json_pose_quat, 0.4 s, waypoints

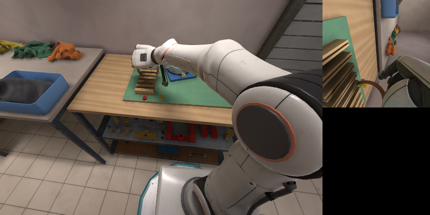R 657 307 886, 79 1 -62, -1 100 0, 99, tips 21 -16 175, 21 148 176, 9 62 105, -14 57 94, -30 55 85. Base. Head 5 52. Camera 16 164 1313, 62 6 -78, 9 -100 0
{"arm": {"position": [0.657, 0.307, 0.886], "rotation": [0.437, -0.005, 0.900, 0.001], "gripper": 0.099, "thumb": [0.021, -0.016, 0.175], "index": [0.021, 0.148, 0.176], "middle": [0.009, 0.062, 0.105], "ring": [-0.014, 0.057, 0.094], "little": [-0.030, 0.055, 0.085]}, "base": [0.000, 0.000, 0.000], "head": [0.093, 0.900]}

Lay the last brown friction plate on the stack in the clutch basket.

{"arm": {"position": [0.675, 0.308, 0.855], "rotation": [0.437, -0.005, 0.899, 0.001], "index": [0.021, 0.148, 0.177]}}
